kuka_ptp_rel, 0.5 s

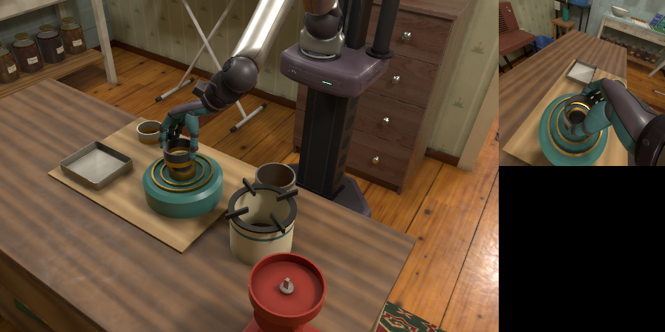R joints -11 44 -4 84 127 -46 -42, 673 -25 151, 41 4 -91, 9 -100 0, 69, tips 15 3 126, 20 86 126, 4 87 126, -12 84 122, -28 86 109. Torso joints 622. Camera 1244 606 771, -63 -46 -63, -60 80 2

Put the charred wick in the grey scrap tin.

PTP_REL {A1 9.13, A2 6.95, A3 -0.65, A4 -10.49, A5 3.24, A6 -1.07, A7 -5.21}
GRIP(51.2)
SET_thumb({thumb_x 0.0, thumb_y 2.8, thumb_z -0.8})
SET_index({index_x -0.7, index_y -1.3, index_z -0.5})
SET_middle({middle_x -0.1, middle_y -1.4, middle_z -0.2})
SET_ring({ring_x 0.0, ring_y -1.0, ring_z 0.0})
SET_little({little_x 0.1, little_y -2.0, little_z 0.0})
